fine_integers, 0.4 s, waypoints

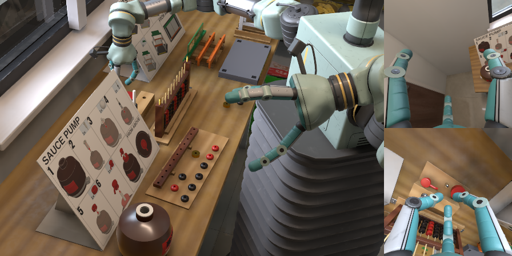R 474 -539 114, 3 -2 -100, -52 -85 0, 23, tips 0 -19 147, 16 10 147, -17 10 146. L 414 253 557, 90 -25 -37, -29 -95 -7, 142, tips 0 82 147, 71 -41 147, -71 -41 147. Base. Camera 727 861 1079, -27 -73 -63, -95 30 6
47361,-53917,11370,30107,-8467,593,2257,0,-1942,14654,1636,981,14677,-1675,970,14647,41391,25282,55653,24739,-4305,16966,14210,0,8201,14657,7109,-4105,14652,-7109,-4104,14653,0,0,0

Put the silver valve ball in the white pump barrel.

47482,-53814,2536,30397,-8087,21,2311,0,-1977,14657,1660,1005,14689,-1700,994,14660,41381,25285,55658,24747,-4300,16951,14210,0,8202,14656,7110,-4106,14652,-7111,-4105,14652,-2,5,4
